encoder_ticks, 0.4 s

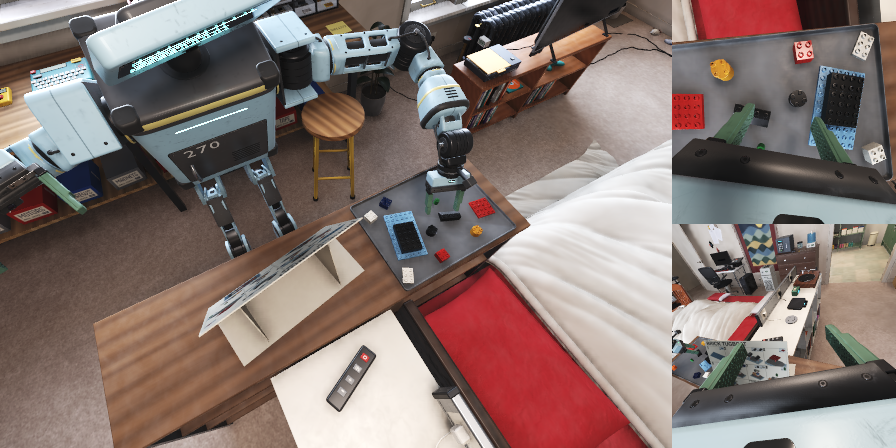R joints 57 79 20 141 -90 72 33, 387 -299 490, 86 39 -34, 42 -91 2, 110. L joints 111 83 -107 96 -87 48 -10, 492 512 85, 38 -15 -91, -36 -93 0, 79. Torso joints 443. Base. Camera 775 -24 896, -42 24 -87, 48 88 1
2700,2945,2272,3649,1021,2871,2422,110,3316,2993,833,3137,1054,2599,1932,79,443,0,0,2048

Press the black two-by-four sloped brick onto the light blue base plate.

2700,2944,2272,3649,1020,2872,2422,110,3271,3000,842,3018,1177,2583,1730,79,443,0,0,2048
